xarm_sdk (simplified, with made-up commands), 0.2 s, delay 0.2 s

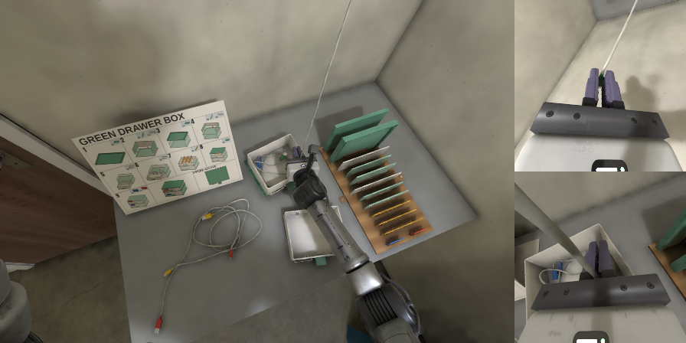R 621 2 101, 87 38 -31, 40 -92 0, 3. L 615 1 784, 46 -27 -85, -3 95 -32, 10. Base. Head 17 66. Camera 217 17 803, 39 12 -91, 29 -96 0
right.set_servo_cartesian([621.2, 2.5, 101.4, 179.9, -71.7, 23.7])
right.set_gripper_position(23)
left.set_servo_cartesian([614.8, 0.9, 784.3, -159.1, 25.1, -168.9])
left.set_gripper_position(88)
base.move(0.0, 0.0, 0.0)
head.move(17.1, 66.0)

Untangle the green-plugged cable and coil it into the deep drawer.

right.set_servo_cartesian([621.2, 2.2, 100.5, 180.1, -71.6, 23.5])
right.set_gripper_position(222)
left.set_servo_cartesian([615.6, 0.5, 783.7, -159.1, 24.9, -168.5])
left.set_gripper_position(0)
base.move(0.1, -0.1, 0.0)
